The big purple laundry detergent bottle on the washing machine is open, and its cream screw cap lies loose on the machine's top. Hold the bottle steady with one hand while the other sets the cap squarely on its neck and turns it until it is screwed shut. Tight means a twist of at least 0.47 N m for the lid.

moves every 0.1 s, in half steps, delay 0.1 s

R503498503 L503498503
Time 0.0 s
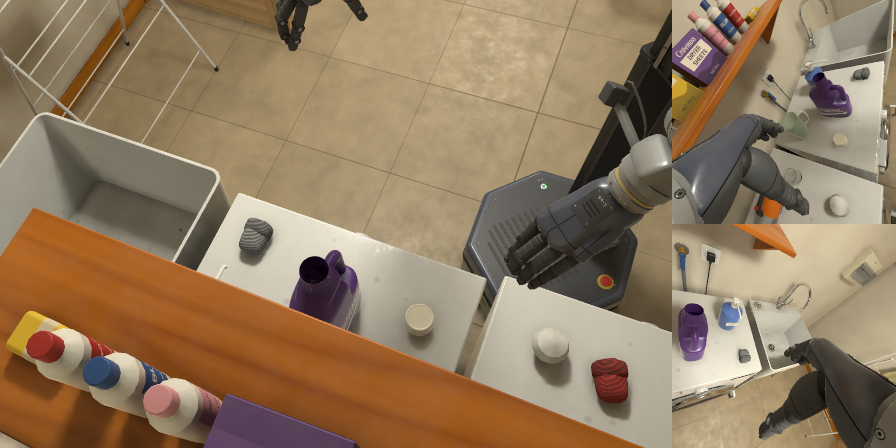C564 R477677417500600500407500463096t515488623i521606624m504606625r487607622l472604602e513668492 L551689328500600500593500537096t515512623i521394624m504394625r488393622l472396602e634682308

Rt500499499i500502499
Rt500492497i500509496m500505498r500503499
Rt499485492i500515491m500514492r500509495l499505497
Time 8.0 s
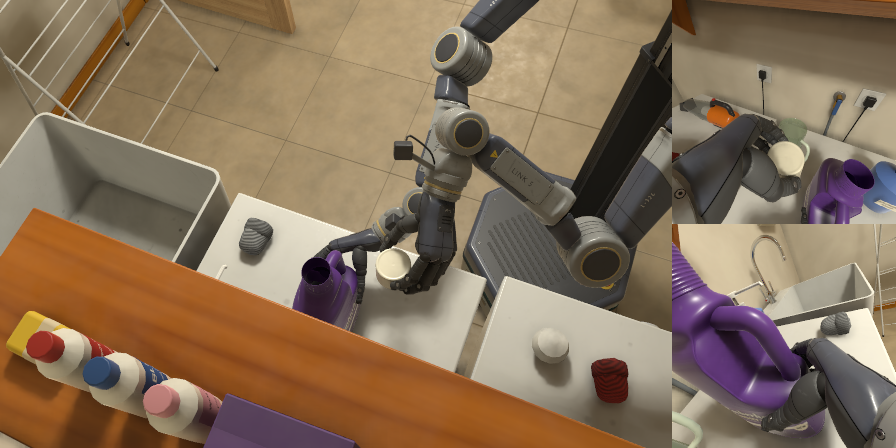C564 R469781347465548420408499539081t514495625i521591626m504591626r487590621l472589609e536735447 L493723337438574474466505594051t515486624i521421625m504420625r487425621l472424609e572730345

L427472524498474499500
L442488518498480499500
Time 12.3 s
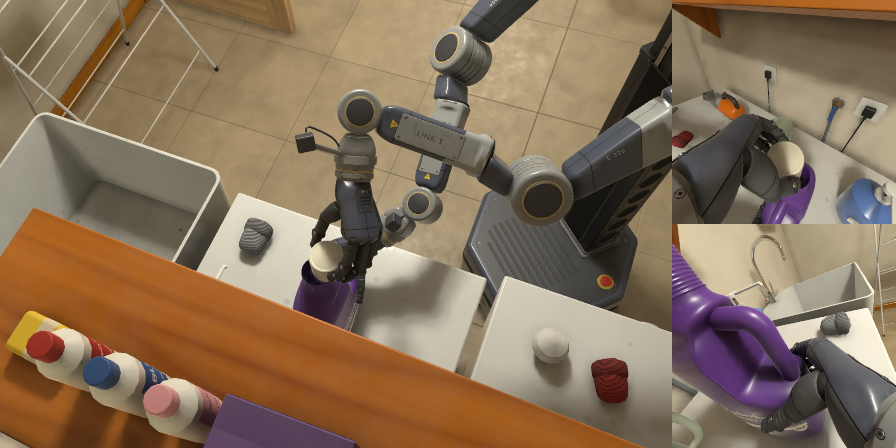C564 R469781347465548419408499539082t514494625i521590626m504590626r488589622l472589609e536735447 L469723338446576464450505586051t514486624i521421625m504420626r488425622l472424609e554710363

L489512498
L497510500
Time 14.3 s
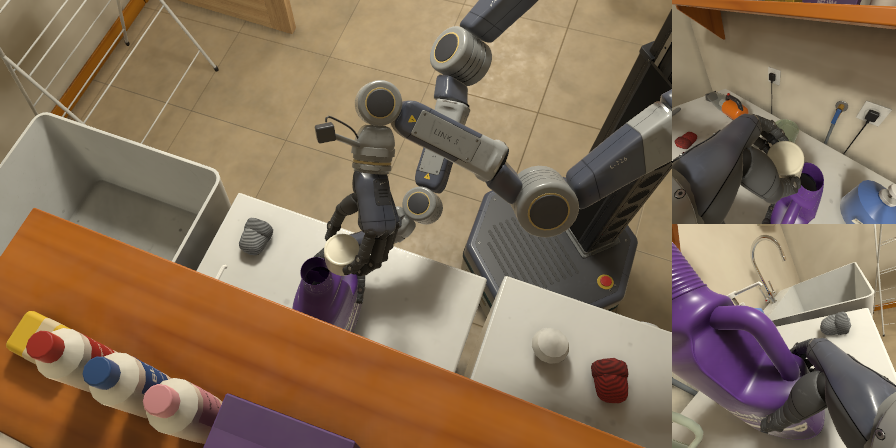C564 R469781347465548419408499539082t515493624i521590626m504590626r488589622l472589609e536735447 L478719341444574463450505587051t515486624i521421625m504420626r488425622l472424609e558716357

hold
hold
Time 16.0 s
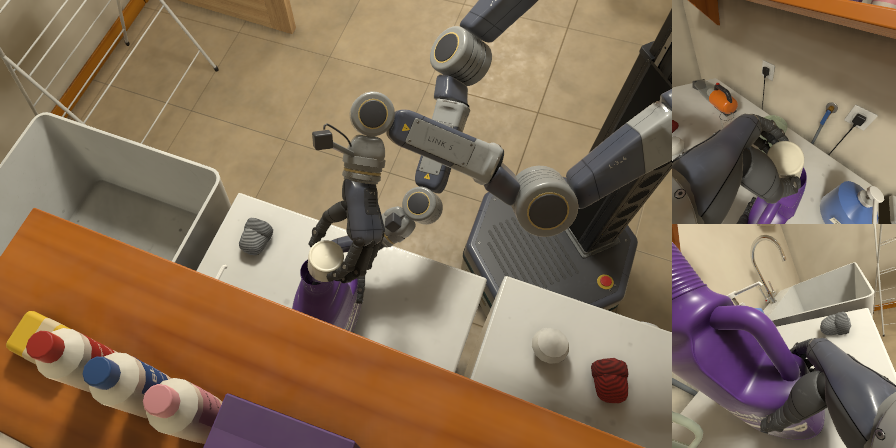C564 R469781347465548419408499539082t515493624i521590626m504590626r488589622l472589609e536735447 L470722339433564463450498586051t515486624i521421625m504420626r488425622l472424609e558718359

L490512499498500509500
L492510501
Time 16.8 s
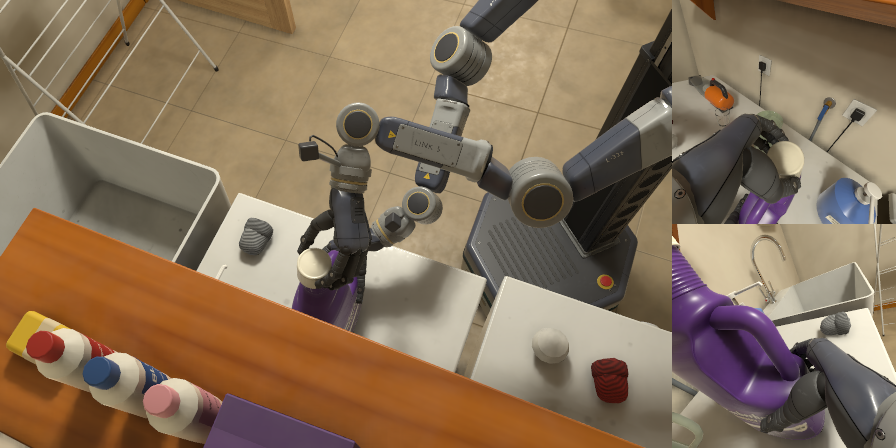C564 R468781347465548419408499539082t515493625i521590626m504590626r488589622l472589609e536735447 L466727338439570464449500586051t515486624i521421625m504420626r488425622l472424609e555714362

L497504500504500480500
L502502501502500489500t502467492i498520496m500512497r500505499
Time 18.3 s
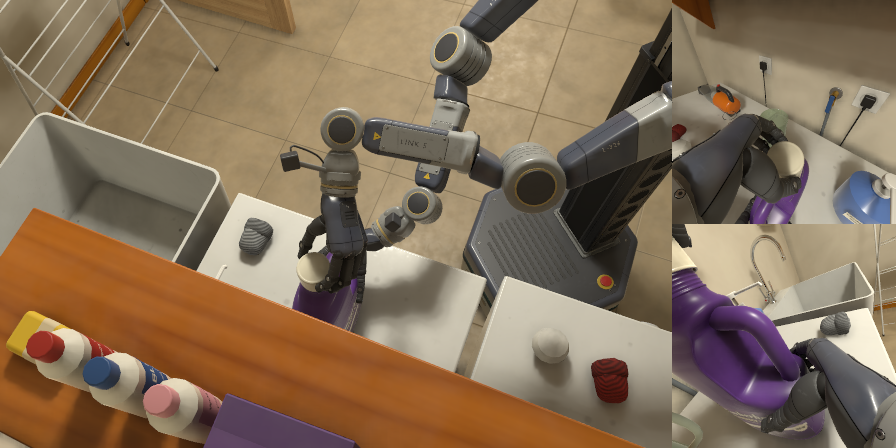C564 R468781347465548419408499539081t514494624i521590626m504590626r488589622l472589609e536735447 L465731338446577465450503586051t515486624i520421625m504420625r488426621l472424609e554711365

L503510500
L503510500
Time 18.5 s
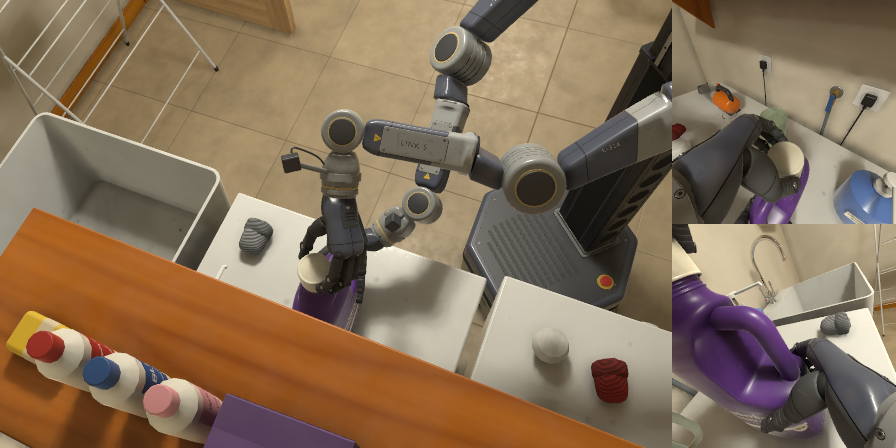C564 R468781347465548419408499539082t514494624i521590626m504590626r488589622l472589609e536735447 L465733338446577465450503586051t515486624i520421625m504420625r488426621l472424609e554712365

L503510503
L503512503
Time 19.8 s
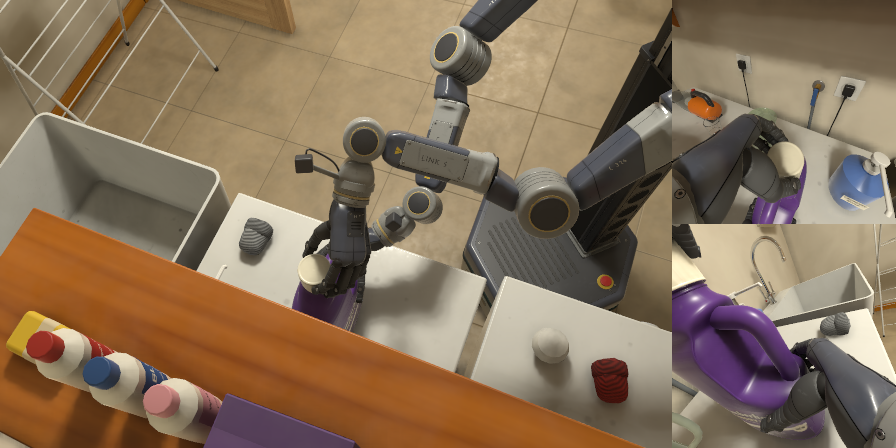C564 R469781347465548419408499539081t515494625i521590626m504590626r488589622l472589609e536735447 L465733338438577484479504598051t514487624i520421625m504421625r488426621l472424609e564724352

L501500496502576501500
L500502497500576500500
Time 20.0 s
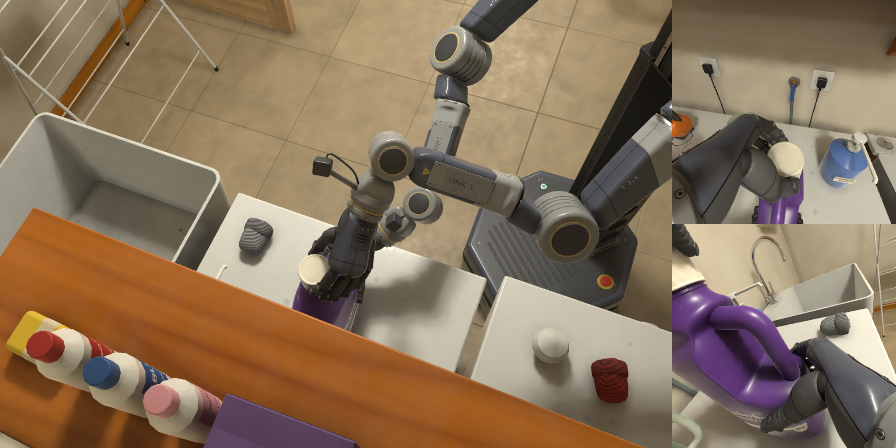C564 R469781347465548419408499539081t515494625i521590626m504590626r488589622l472589609e536735447 L465733338436577503508503600051t514487624i520421625m504421625r488426621l472424609e572729345

L500502497500578500500
R499498502 L500502497500578500500e536498455
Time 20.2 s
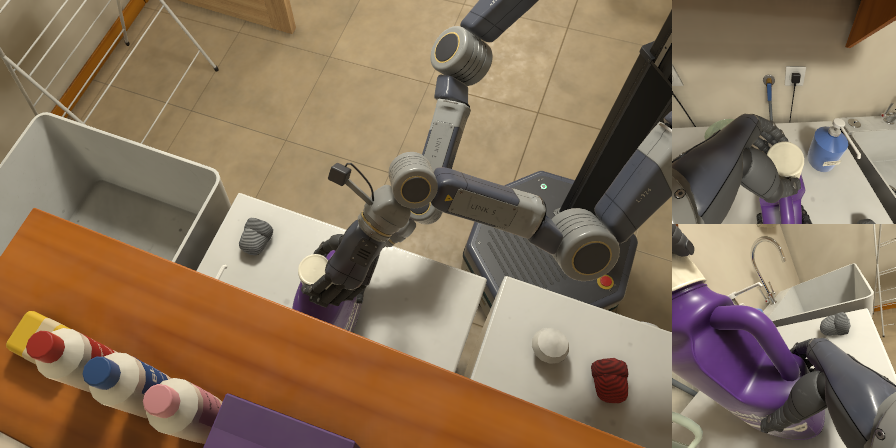C564 R469781347465548419408499539081t515494625i521590626m504590626r488589622l472589609e536735447 L465733338440577521536503593051t514486624i520421625m504421625r488426621l472424609e577731341

L498502499500576500500
L497502497500576500500
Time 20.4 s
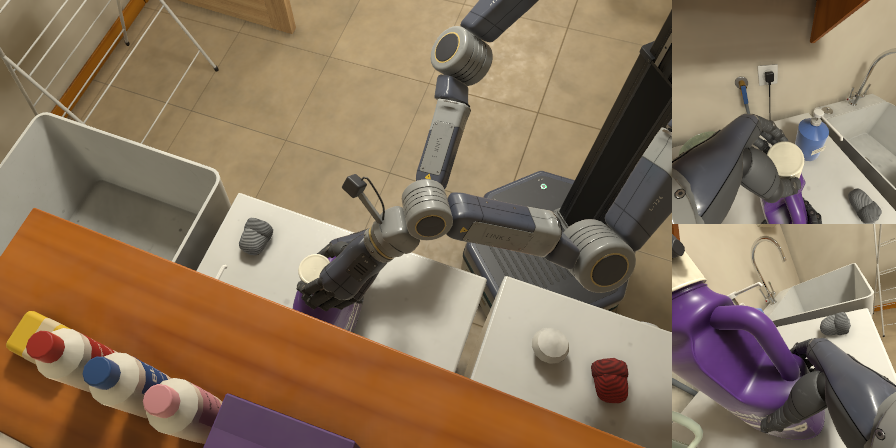C564 R469781347465548419408499539081t515494625i521590626m504590626r488589622l472589609e536735447 L466733338448577537561503579051t514486624i520421625m504421625r488426621l472424609e580729336

L496502499500574500500
L496500502500560500500
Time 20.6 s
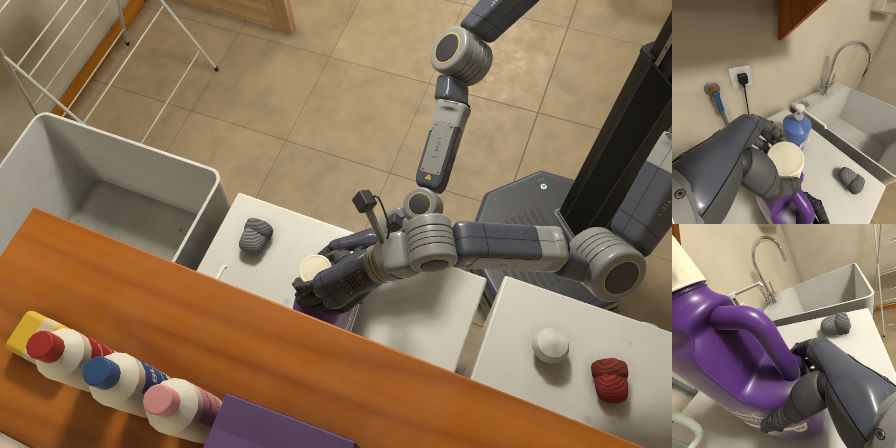C564 R469781347465548419408499539081t515494625i521590626m504590626r488589622l472589609e536735447 L466733338460577550581503559051t515486624i520421625m504421625r488426621l472424609e579725334

L499500504500544500500
L500500506500524500500
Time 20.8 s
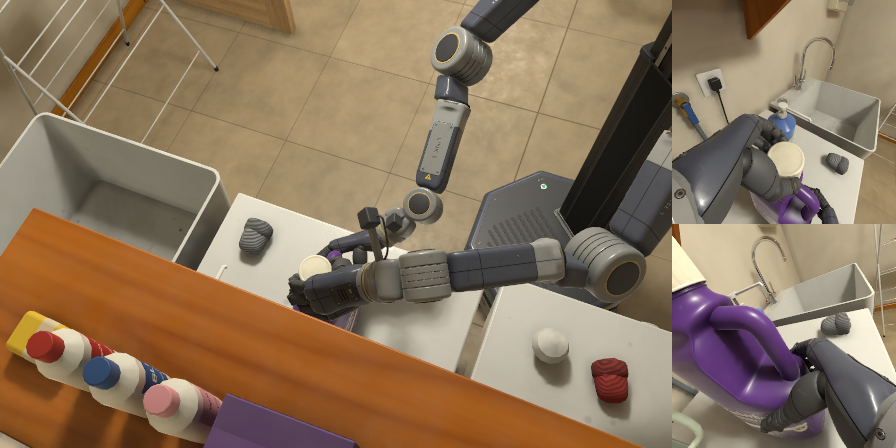C564 R469781347465548419408499539081t515494625i521590626m504590626r488589622l472589609e536735447 L466733338471577557591503542051t515486624i520421625m504421625r488426621l472424609e577722334

L502498504
L502498504500502500500
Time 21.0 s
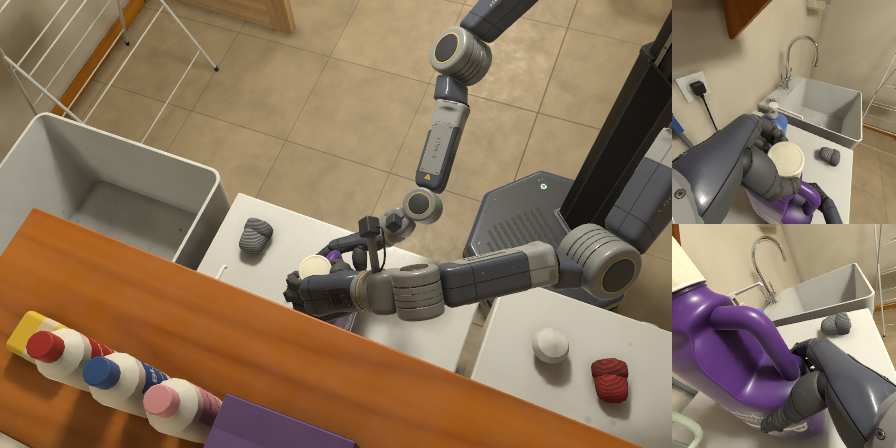C564 R469781347465548419408499539081t515494625i521590626m504590626r488589622l472589609e536735447 L466733338475577559593503536051t515486624i520421625m504421625r488426621l472424609e576721334

hold
hold
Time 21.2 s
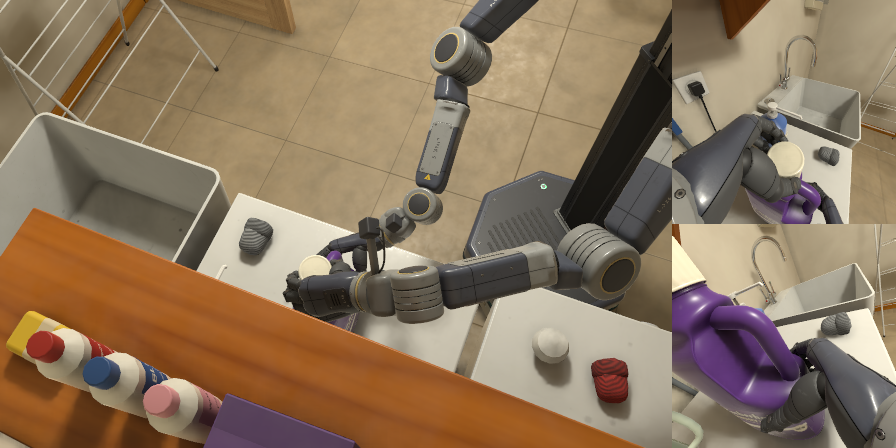C564 R469781347465548419408499539081t515494625i521590626m504590626r488589622l472589609e536735447 L466733338475577559594504535051t515486624i520421625m504421625r488426621l472424609e576721334

hold
hold
Lt500482497i500509499m501505499r500502500
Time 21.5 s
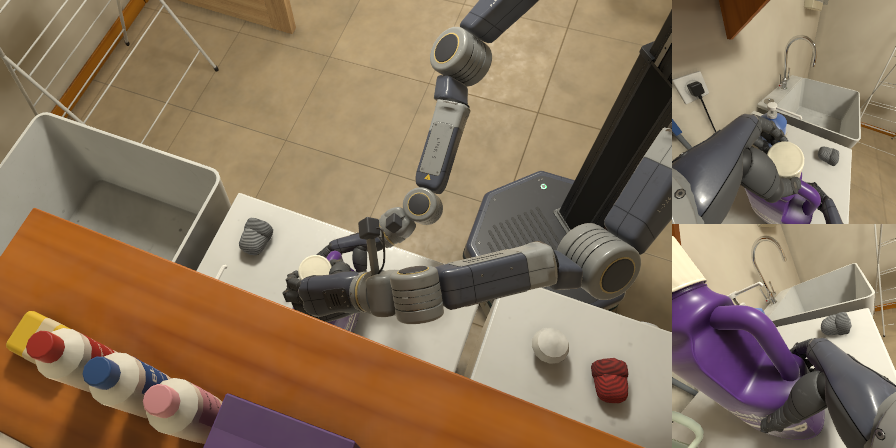C564 R469781346465548419408499539081t515494625i521590626m504590626r488589622l472589609e536735447 L466733338475577559594503535051t515487624i520421625m504420625r487426622l472424609e576721334

Lt501500500i500501500m500501500r500501500
Lt500501500i500499500m500499500r500498500l500498500
Lt500502500i500497500m500497500r500497500l500497500
Lt500503500i500496500m500496500r500496500l500495500
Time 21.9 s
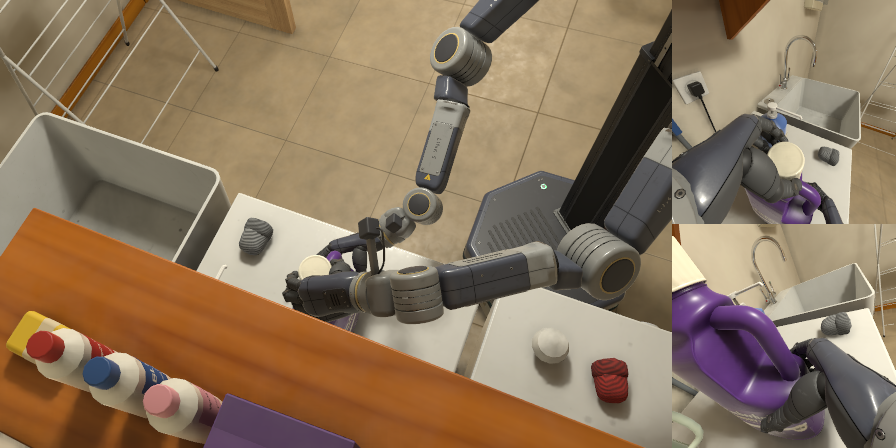C564 R469781346465548419408499539081t515494625i521590626m504590626r488589622l472589609e536735447 L466733338475577559594504535055t515489624i520420625m504419625r487424621l472423609e576721334

Lt500508500i500492500m500492500r500489500l500489500
Li500494500r500489500l501490500
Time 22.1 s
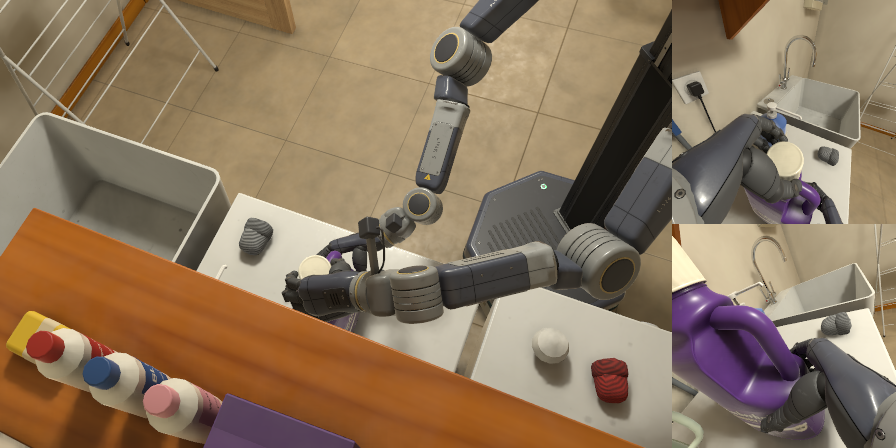C564 R469781347465548419408499539081t514494625i521590626m504590626r488589622l472589609e536735447 L466733338475577559594503535059t515490624i520417625m504416625r487422622l472420609e576721334

Lt500504500m500497500l501494500
Lt501500500
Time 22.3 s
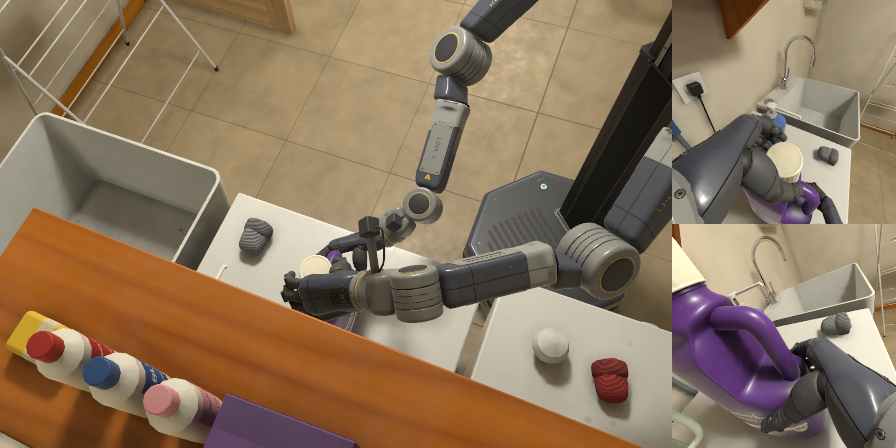C564 R469781347465548419408499539081t514494624i521590626m504590626r488589622l472589609e536735447 L466733338475577559594503535069t515496624i520412625m504411625r487413622l472411609e576721334

Lt500499500i501500500l500499500
L503500503500488500500t500499500
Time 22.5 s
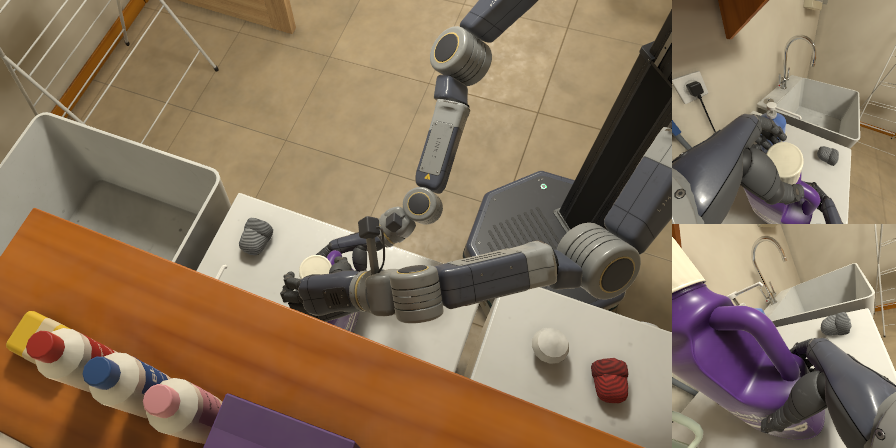C564 R469781347465548419408499539081t514494624i521590626m504590626r488589622l472589609e536735447 L466733338475577559594503535069t515496624i520412625m504412625r487412621l473411609e576721334

L505502504500466503500
L506502505502448507500
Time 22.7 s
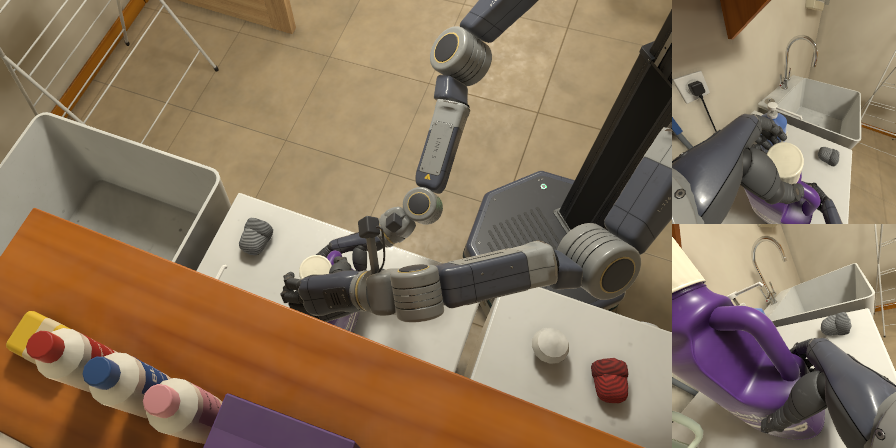C564 R469781347465548419408499539081t514494624i521590626m504590626r488589622l472589609e536735447 L466734338471577557591503542068t515495624i521412625m504412625r487412621l473411609e578724334

L506500508503434508500
L506500508503426508500
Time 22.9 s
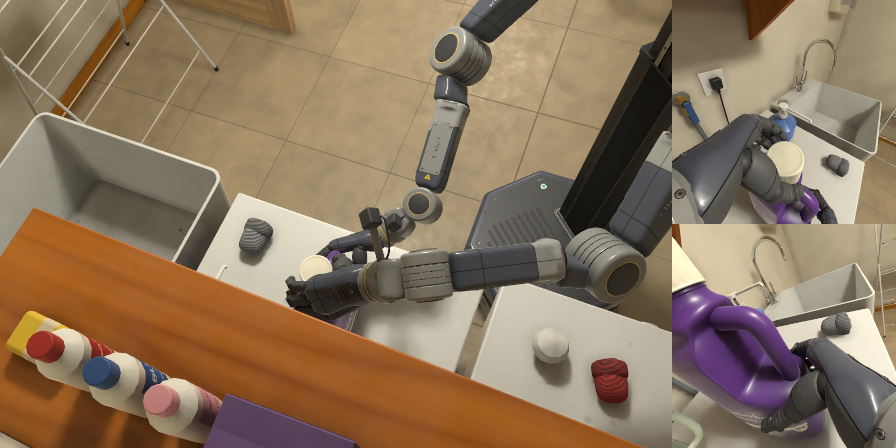C564 R469781347465548419408498539081t514494624i521590626m504590626r488589622l472589609e536735447 L466734338457575550580506560068t515495624i521412625m504412625r487412621l473411609e582730335

L504500511501424511500
L502502510499422510500e478524547
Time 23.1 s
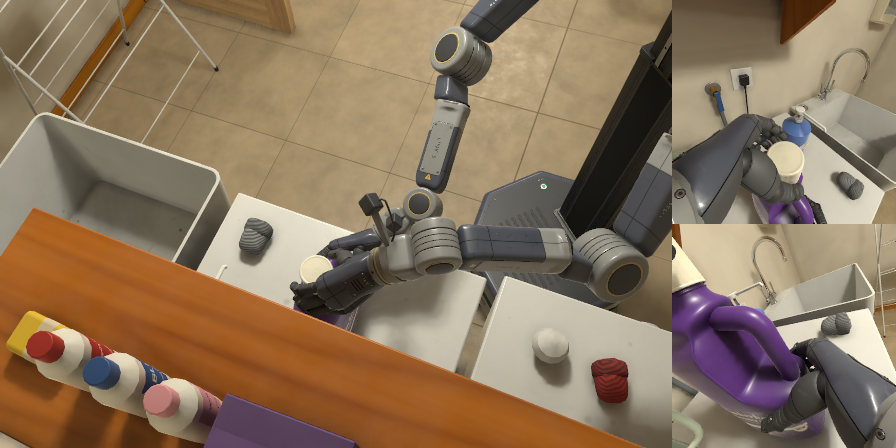C564 R469781347465548419408498539081t514494624i521590626m504590626r488589622l472589609e536735447 L466734338442573536559507580068t515495624i521412625m504412625r487412621l473411609e582735340

L502502510498416509500e459506554
L502502510495412509500e438486563
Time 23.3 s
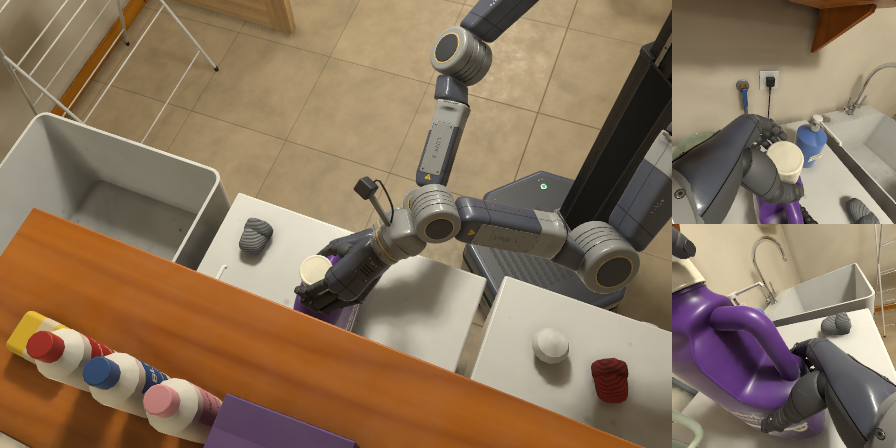C564 R469781347465548419408498539081t514494624i521590626m504590626r488589622l472589609e536736447 L466734338431571518533509594068t515495624i521412625m504412625r487412621l473411609e579736345

L501502511492412509500e424466569
L499500510492414509500
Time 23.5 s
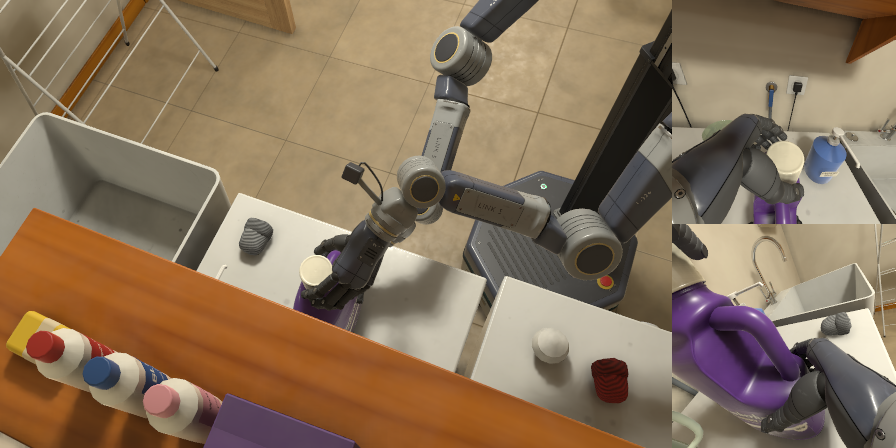C564 R469781347465548419408499539081t514494624i521590626m504590626r488589622l472589609e536735447 L466734337427568493501512599068t515495624i521412625m504412625r487412621l473411609e571733352

L499498510492424506500
L501498508495440503500
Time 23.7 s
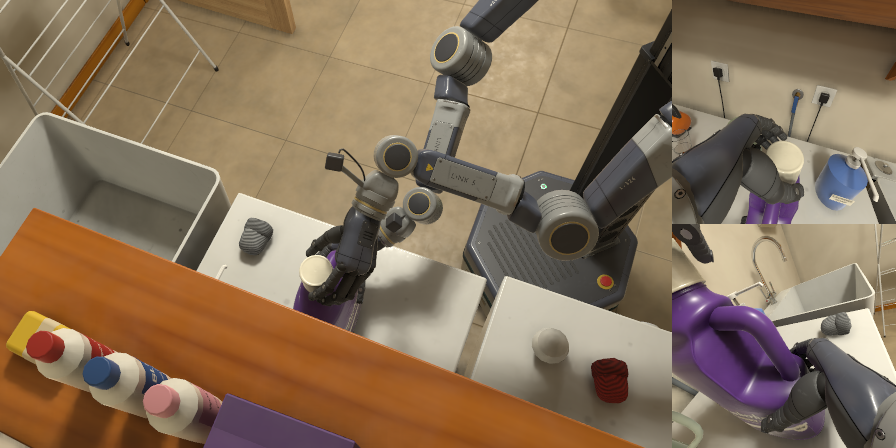C564 R469781347465548419408499539081t514494624i521590626m504590626r488589622l472589609e536735447 L465734337431565469471514595068t515495624i521412625m504412625r487412621l473411609e563727360

L503498505496462502500
hold
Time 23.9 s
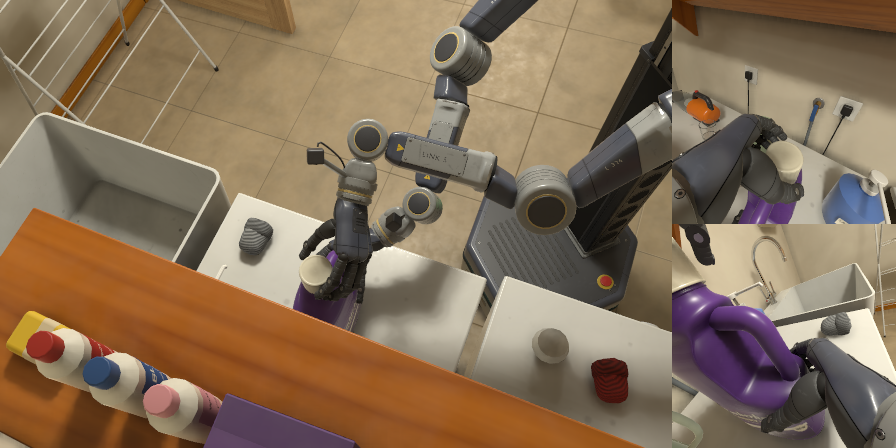C564 R468781347465547419408499539081t514494624i521590626m504590626r488589622l472589609e536735447 L465734337437563455453515587068t515495624i521412625m504412625r487412621l473411609e558721366

hold
L506500500
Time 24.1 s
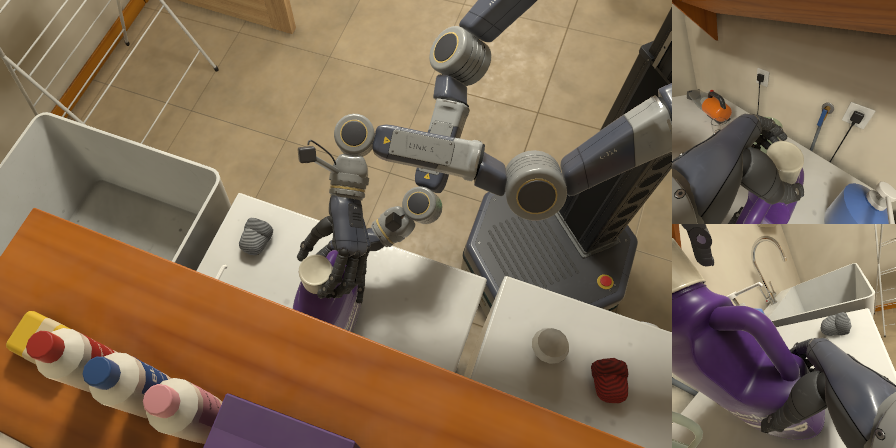C564 R468781347465547419408499539081t514494624i521590626m504590626r488589622l472589609e536735447 L465734338439563452450516585068t515495624i521412625m504412625r487412621l473411609e557721367

hold
Lt500499500i500501500m500501500r500501500
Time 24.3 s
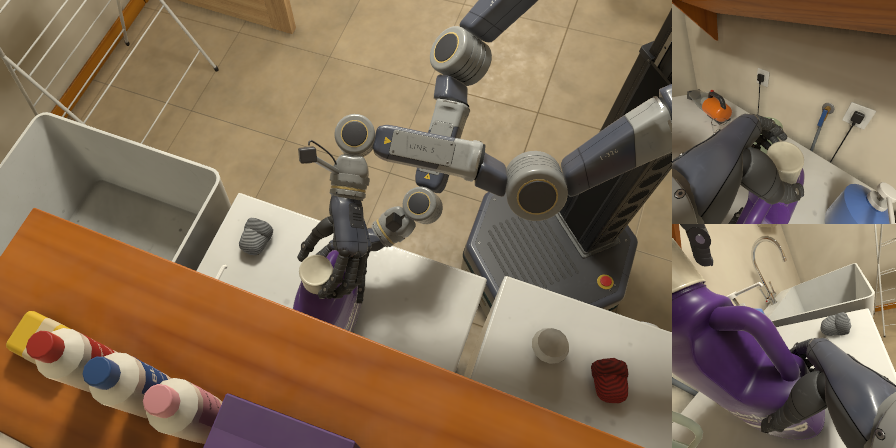C564 R469781347465548419408499539081t514494624i521590626m504590626r488589622l472589609e536736447 L466734337439563452450516585068t515495624i521412625m504412625r487412621l473411609e558721367

Lt500495500i500505500m500505500r500505500l500503500
Ll500503500
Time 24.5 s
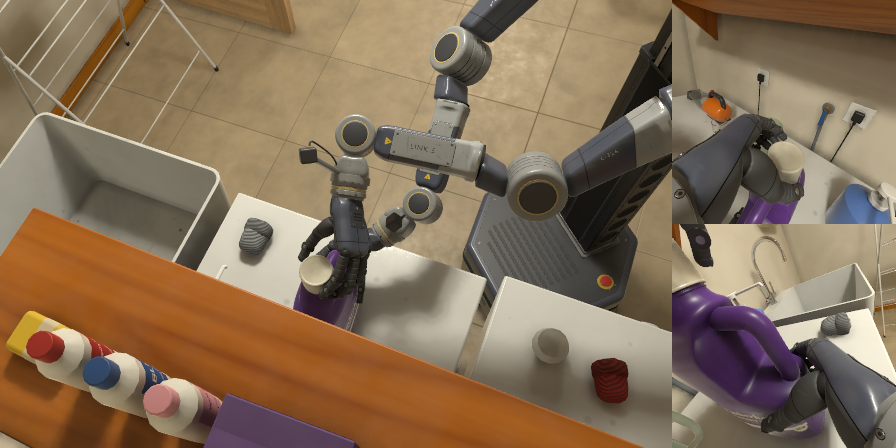C564 R469781347465548419408499539081t514494624i521590626m504590626r488589622l472589609e536735447 L466734337439563452450516585067t515495624i521413625m504412625r487412621l473411609e558721367

Lt500495500i500505500m500505500r500505500l500502500
Lt500496500i500505500m500505500r500505500l499499499
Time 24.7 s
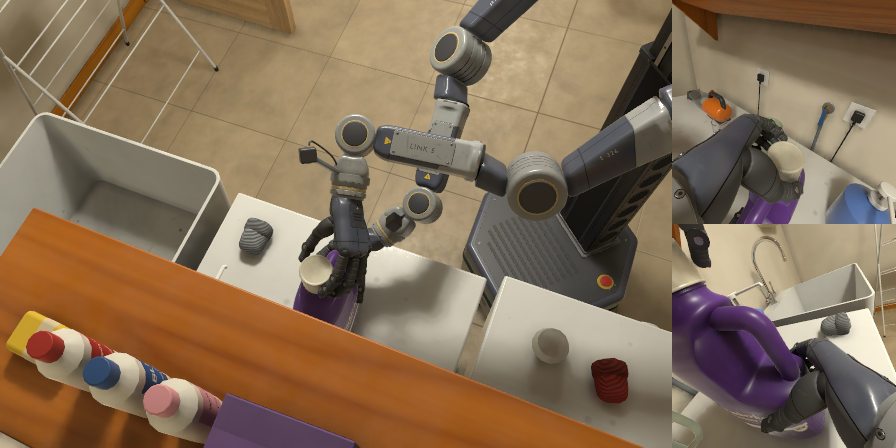C564 R469781347465548419408499539081t514494624i521590626m504590626r488589622l472589609e536735447 L466734337439563452450516585060t515491624i521417625m504416625r487416621l474416611e558721367

Lt500496500i500505500m500505500r500505500l499497498
Lt500496500i500505500m500505500r500505500l499493498
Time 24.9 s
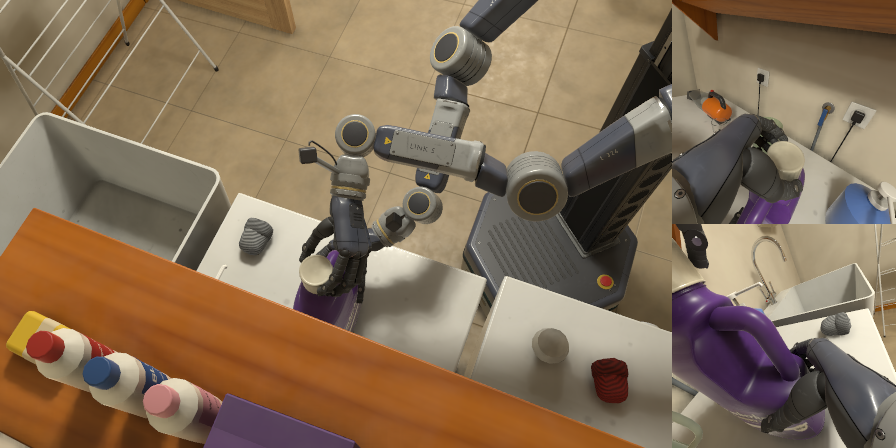C564 R469781347465548419408499539081t514494624i521590626m504590626r488589622l472589609e536736447 L466734337439563453450516585055t515489624i521419625m504419625r487419621l474418611e558721367

Rt503528503m500490499r500495500 Lt500501500i499500500m500502500r500505500l499492498
Lt500487499i499506499m500503499
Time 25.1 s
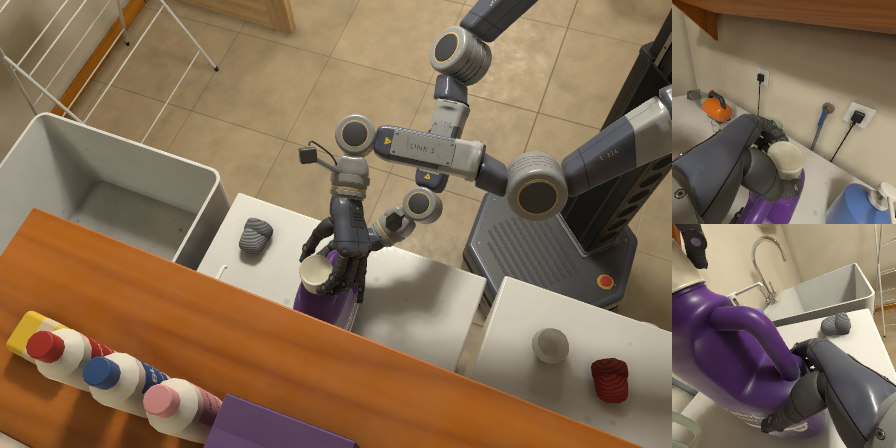C564 R469781347465548419408499539081t514494624i521590626m504590626r488589622l472589609e536735447 L466734337439563452450516585053t515489625i521421626m504421625r487422622l473416610e558721367

Lt501474496i499512499m500505499l499496499
Lt502465492i500517497m500508498l500499500
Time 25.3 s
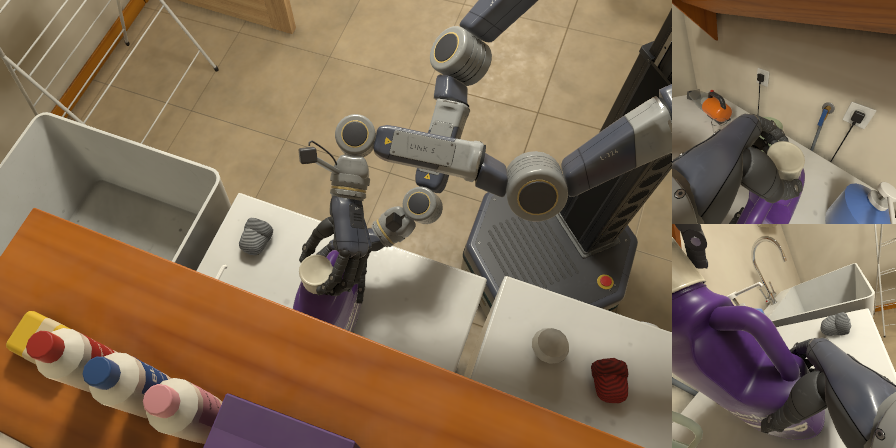C564 R469781347465548419408499539081t514494624i521590626m504590626r488589622l472589609e536736447 L466734337439563453450516585052t515488624i521421625m504421625r487424622l473411609e558721367

L503500500500512500500t502468492m501509498r500505499l500501500
L503500497500532500500t502467492i500520497m501512498
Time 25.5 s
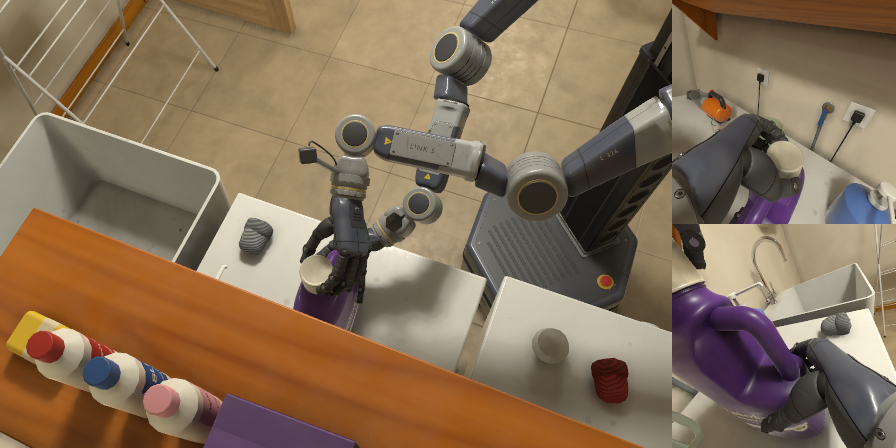C564 R469781347465547419408498539081t514494625i521590626m504590626r488589622l472589609e536736447 L466734338438563453451516586050t515486624i521421625m503421625r487424622l472411609e559723365

L505500494500554500500l500501500
L505500491500572500500l500502500e582566420
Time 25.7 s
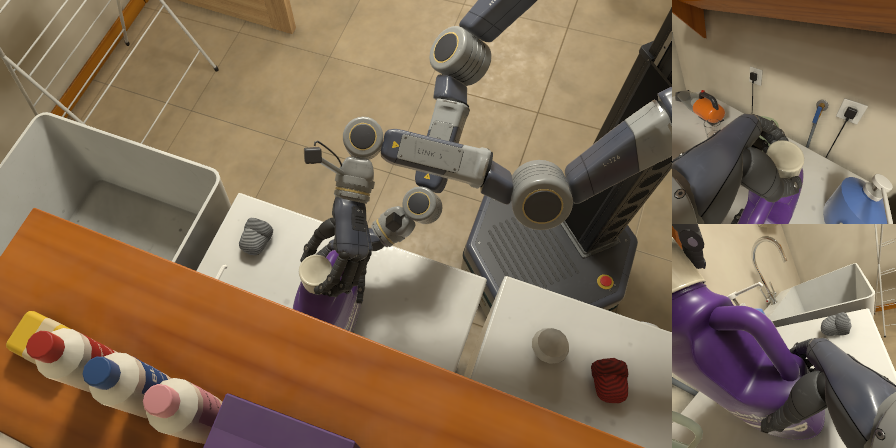C564 R468781347465547419408498539081t515494625i521590626m504590626r488589622l472589609e536735447 L465735338432564463465516592050t516486624i521422625m504421625r487425621l472412609e565729359

L502500491500582500500t501466491i499518496e592558421
L501502493500588500500e590542430
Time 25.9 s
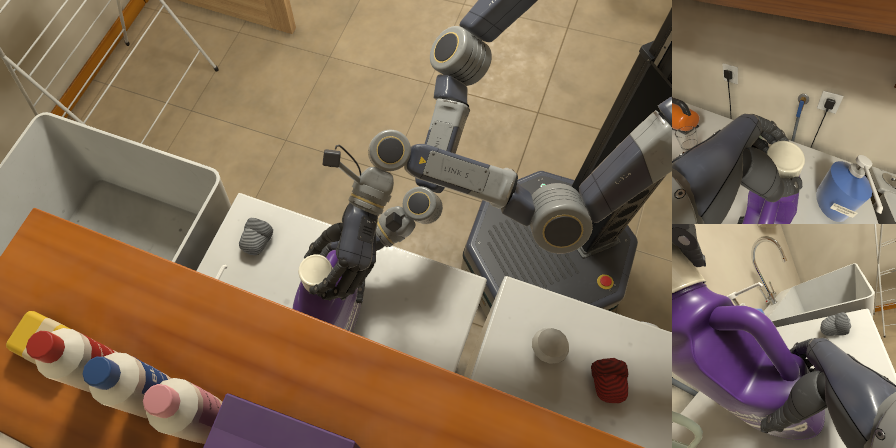C564 R469781347465548419408498539081t515494625i521590626m504590626r488589622l472589609e536735447 L465735337425564484492515598050t517487625i521422626m504422625r487426621l472413609e575736350

L500502494500584500500l500502500
L500500494500576500500
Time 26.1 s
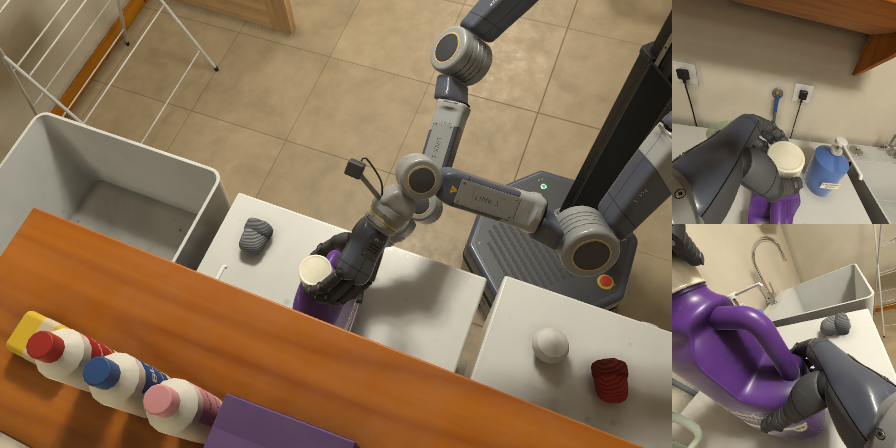C564 R469781347465548419408498539081t514494625i521590626m504590626r487589622l472589609e536735447 L465735338424564509524515596049t517487625i521422625m504422625r487426621l472414609e583739344

L498502496500570500500e536494455
L498500496502564501500t499466492m500510498l500501500e517488468
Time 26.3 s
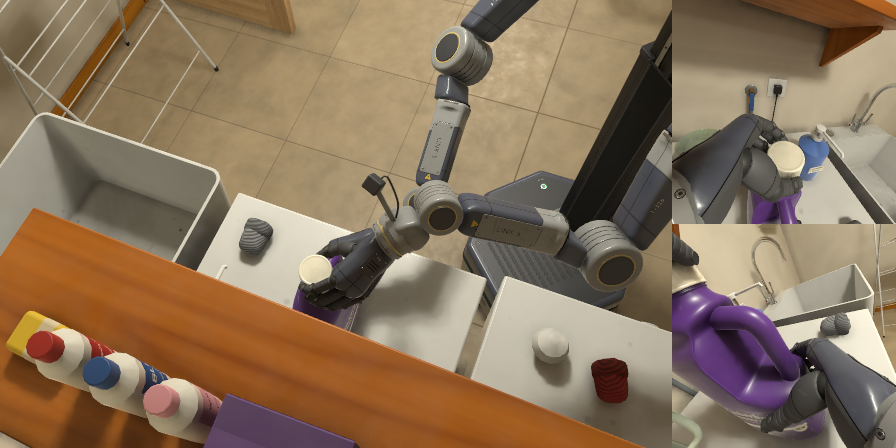C564 R469781347465548419408498539081t514494625i521590626m504590626r487589622l472589609e536735447 L465735338429564529549515586049t517487624i521422625m504422625r487426621l472415609e588738339

L497500495502560501500e500482479
L495500496500560500500e485472484
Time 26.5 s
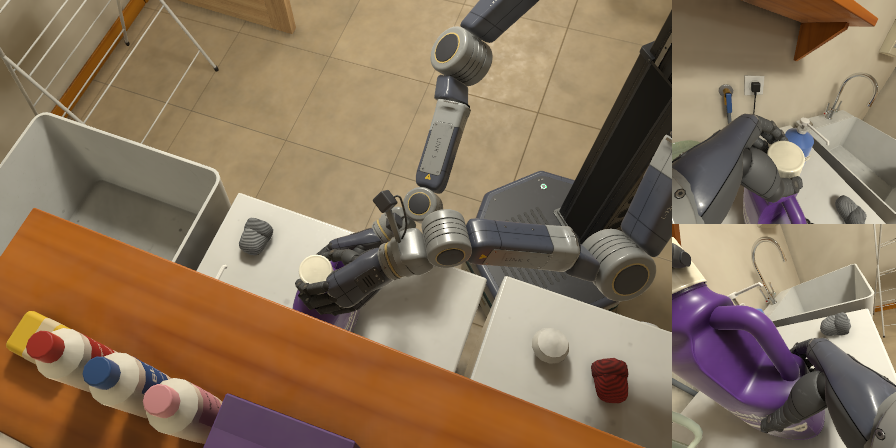C564 R469781347465548419408498539081t514494625i521590626m504590626r487589622l472589609e536736447 L466735338437564544567515573050t517487625i521422625m504422625r487426621l472416609e588737336

L497500497500554500500
L496500499500546503500t498466491r501503500l500501500
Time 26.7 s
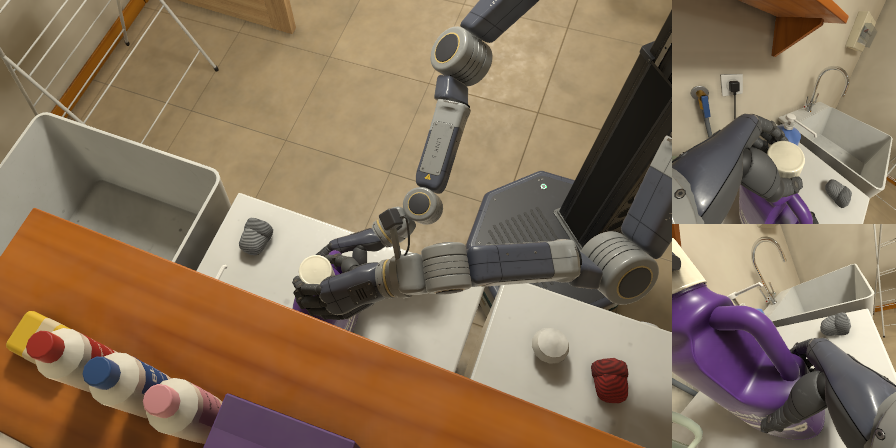C564 R469781347465548419408498539081t514494625i521590626m504590626r487589622l472589609e536736447 L465735338448564557581515557050t517487625i521422625m504422625r487426621l472416609e586733335

L497498500500528503500
hold
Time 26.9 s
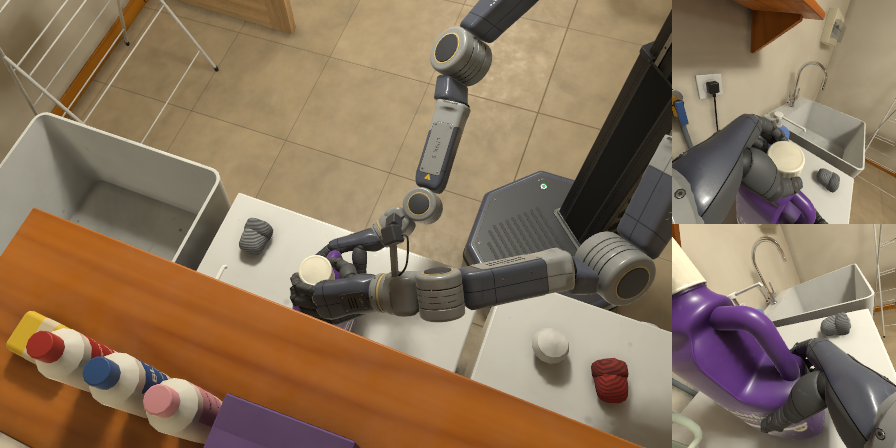C564 R468781347465548419408498539081t515494625i521590626m504590626r487589622l472589609e536735447 L465735338457564564588516544050t517487625i521422625m503422625r487426621l472417609e583730334

L502498501500502500500
Li500518497r500504499l500501500
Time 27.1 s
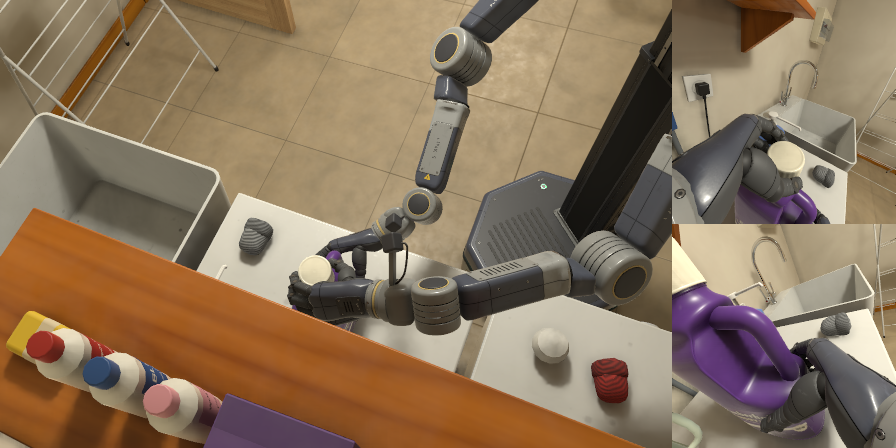C564 R468781347465548419408498539081t515494625i521590626m504590626r487589622l472589609e536736447 L465735338458564565589516542050t517487625i521422625m503422625r488426621l472417609e583730334

hold
Lt498472494i500514498m501508498r500503500
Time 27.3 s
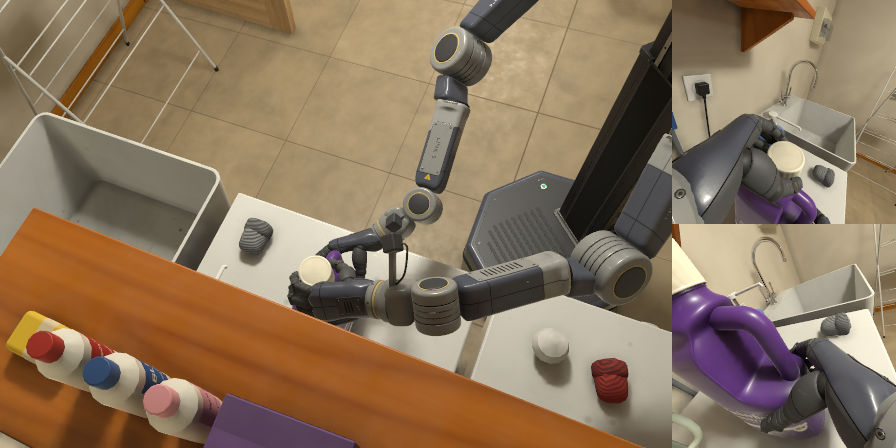C564 R468781347465548419408498539081t515494625i521590626m504590626r487589622l472589609e536736447 L465735338458564565589516542050t517487625i521422625m504422625r487426622l472418609e583730334

Lt499489499i500506500m500503500r500501500
Lt500501500i500499500m500499500r500499500l500499500
Lt500502500i500498500m500498500r500498500l500497500
Lt500502500i500497500m500497500r500496500l500496500
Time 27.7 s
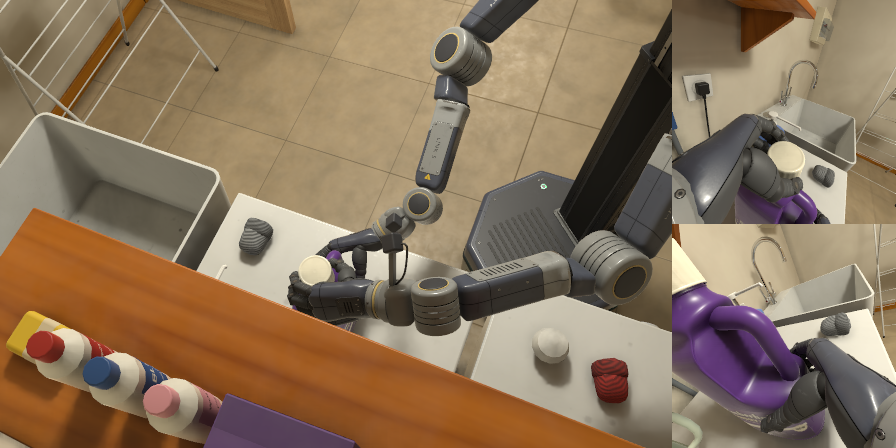C564 R468781347465548419408498539081t515494625i521590626m504590626r487589622l472589609e536736447 L465735338458564565589516542053t517489625i521421626m504421625r487426621l472417609e583730334

Lt499503500i500496500m500496500r500495500
Lt499508499i500491500m500491500r500487500l500491498
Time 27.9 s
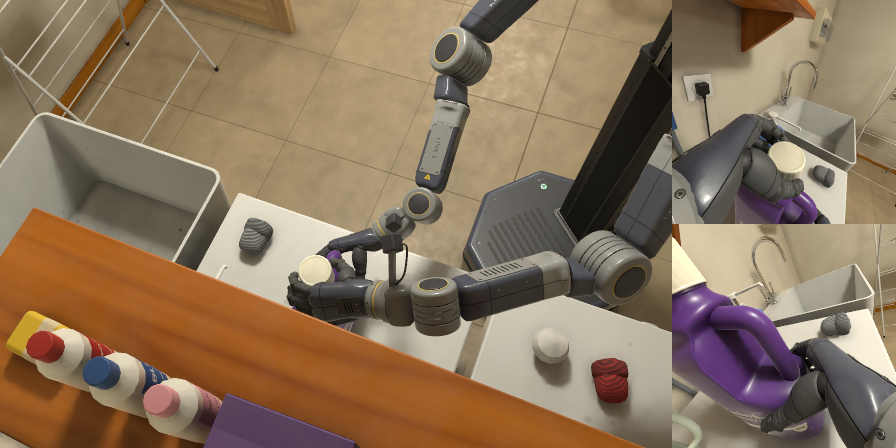C564 R468781347465548419408498539081t515494625i521590626m504590626r487589622l472589609e536736447 L465735338458563565589516542056t517491625i521419626m504419625r487423621l472414609e583730334

L502498504t498506500i500493500m500493500l500494499
Lt499503500l500498500
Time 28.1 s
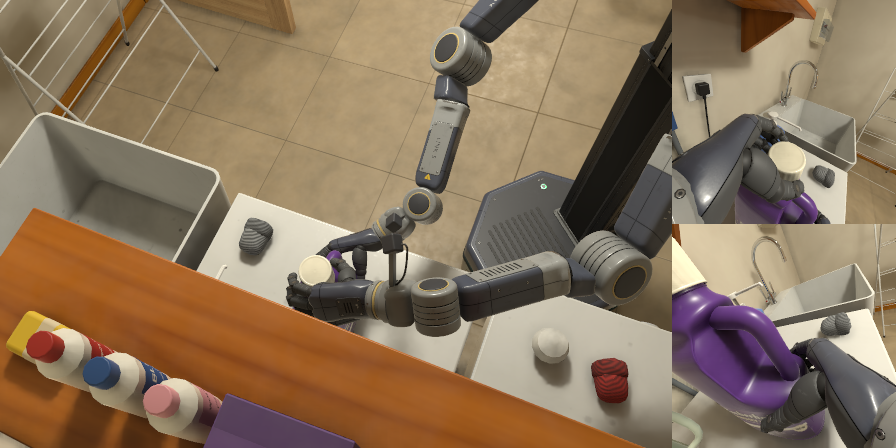C564 R469781347465548419408498539081t515494625i521590626m504590626r487589622l472589609e536736447 L465735338458563565589516542066t517495624i521414626m504414625r487416622l472409608e583730334

Lt499499500
L502498504500498500500
